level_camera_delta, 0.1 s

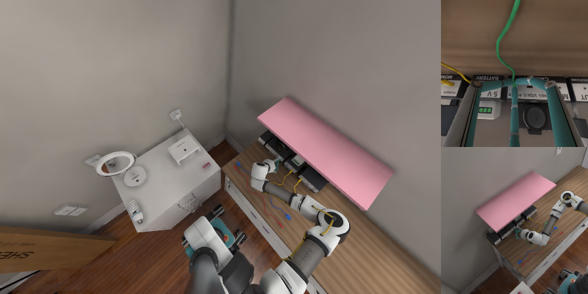R 393 961 388, 63 64 43, -26 -35 90, 9, tips 0 -9 198, 9 4 197, -13 8 199. Base. Camera 1759, 0 88 47, 100 0 0

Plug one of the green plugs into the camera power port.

R504499502501501500491t500506498i491495497m499500501 B500500500
